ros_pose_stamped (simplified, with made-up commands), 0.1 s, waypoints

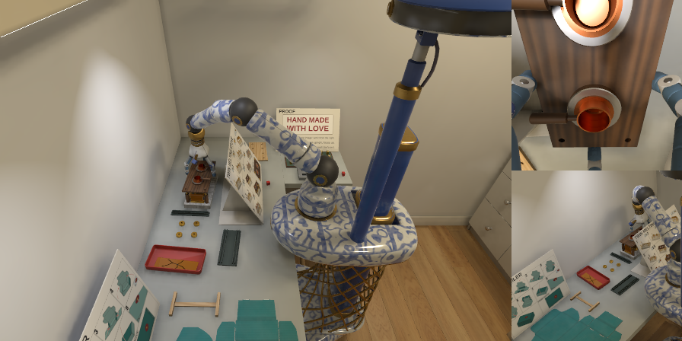R 543 -312 105, -1 -8 -100, 83 -56 4, 122, tips 0 -74 147, 60 33 148, -57 29 148. Base. Camera 308 827 993, -1 -78 -62, -100 1 1
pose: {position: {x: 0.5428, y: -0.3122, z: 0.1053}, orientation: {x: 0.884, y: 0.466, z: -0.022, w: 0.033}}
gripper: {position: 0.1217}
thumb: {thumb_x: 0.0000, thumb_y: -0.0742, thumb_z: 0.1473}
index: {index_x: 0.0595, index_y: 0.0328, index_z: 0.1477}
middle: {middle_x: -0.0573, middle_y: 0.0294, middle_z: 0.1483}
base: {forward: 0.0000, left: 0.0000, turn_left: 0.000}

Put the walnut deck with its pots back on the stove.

pose: {position: {x: 0.5429, y: -0.3122, z: 0.1040}, orientation: {x: 0.884, y: 0.467, z: -0.021, w: 0.031}}
gripper: {position: 0.1059}
thumb: {thumb_x: 0.0020, thumb_y: -0.0557, thumb_z: 0.1503}
index: {index_x: 0.0408, index_y: 0.0116, index_z: 0.1484}
middle: {middle_x: -0.0508, middle_y: 0.0228, middle_z: 0.1493}
base: {forward: 0.0000, left: -0.0001, turn_left: 0.000}
